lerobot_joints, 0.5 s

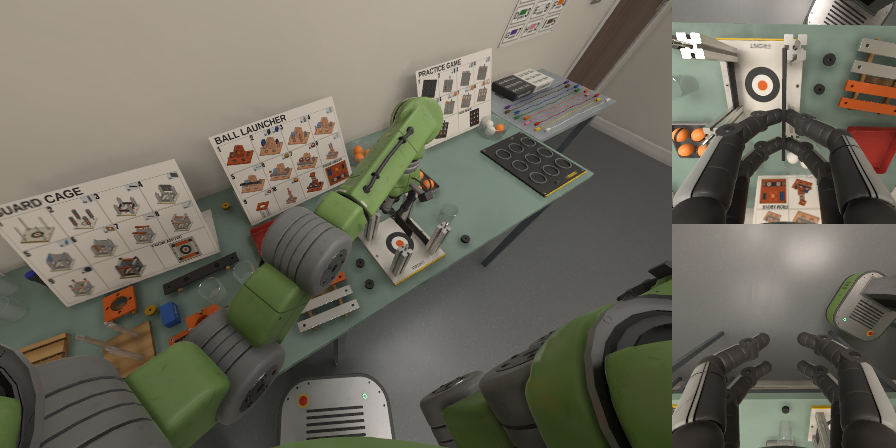R joints 71 -7 96 26 113 156 -75, 228 -614 190, 0 0 -100, -47 88 0, 29, tips 19 -23 146, 18 23 147, -18 23 147, -18 -23 147. L joints -40 41 59 4 48 -131 24, 519 -179 200, 0 0 -100, -44 90 0, 0, tips 18 6 146, 18 -7 146, -18 -7 146, -18 7 146. Torso joints 709. Base. Camera 105 -9 726, 58 -4 -81, -6 -100 0
{"right_j1.pos": 70.5, "right_j2.pos": -6.9, "right_j3.pos": 96.3, "right_j4.pos": 26.4, "right_j5.pos": 113.1, "right_j6.pos": 156.0, "right_j7.pos": -75.5, "right_grip.pos": 23, "right_thumb_x.pos": 18.7, "right_thumb_y.pos": -22.7, "right_thumb_z.pos": 146.4, "right_index_x.pos": 18.4, "right_index_y.pos": 22.7, "right_index_z.pos": 146.7, "right_middle_x.pos": -18.4, "right_middle_y.pos": 23.0, "right_middle_z.pos": 146.6, "right_ring_x.pos": -18.4, "right_ring_y.pos": -23.0, "right_ring_z.pos": 146.7, "left_j1.pos": -40.4, "left_j2.pos": 41.2, "left_j3.pos": 58.7, "left_j4.pos": 4.3, "left_j5.pos": 47.8, "left_j6.pos": -130.9, "left_j7.pos": 24.3, "left_grip.pos": 0, "left_thumb_x.pos": 18.4, "left_thumb_y.pos": 6.3, "left_thumb_z.pos": 145.7, "left_index_x.pos": 18.4, "left_index_y.pos": -7.3, "left_index_z.pos": 145.8, "left_middle_x.pos": -18.4, "left_middle_y.pos": -6.7, "left_middle_z.pos": 145.9, "left_ring_x.pos": -18.4, "left_ring_y.pos": 6.8, "left_ring_z.pos": 145.9, "t1.pos": 709.2, "forward.pos": 0.0, "left.pos": 0.0, "turn_left.pos": 0.0}

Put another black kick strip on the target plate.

{"right_j1.pos": 70.5, "right_j2.pos": -6.9, "right_j3.pos": 96.8, "right_j4.pos": 25.6, "right_j5.pos": 113.7, "right_j6.pos": 155.3, "right_j7.pos": -74.9, "right_grip.pos": 23, "right_thumb_x.pos": 18.0, "right_thumb_y.pos": -23.3, "right_thumb_z.pos": 147.0, "right_index_x.pos": 18.4, "right_index_y.pos": 22.7, "right_index_z.pos": 146.7, "right_middle_x.pos": -18.4, "right_middle_y.pos": 23.4, "right_middle_z.pos": 146.2, "right_ring_x.pos": -18.4, "right_ring_y.pos": -23.0, "right_ring_z.pos": 147.2, "left_j1.pos": -40.4, "left_j2.pos": 38.2, "left_j3.pos": 53.4, "left_j4.pos": 12.8, "left_j5.pos": 48.3, "left_j6.pos": -131.6, "left_j7.pos": 24.7, "left_grip.pos": 0, "left_thumb_x.pos": 18.4, "left_thumb_y.pos": -16.3, "left_thumb_z.pos": 132.3, "left_index_x.pos": 18.4, "left_index_y.pos": 25.4, "left_index_z.pos": 124.5, "left_middle_x.pos": -18.4, "left_middle_y.pos": 25.9, "left_middle_z.pos": 124.0, "left_ring_x.pos": -18.4, "left_ring_y.pos": -25.1, "left_ring_z.pos": 124.8, "t1.pos": 709.3, "forward.pos": 0.0, "left.pos": -0.1, "turn_left.pos": 0.0}
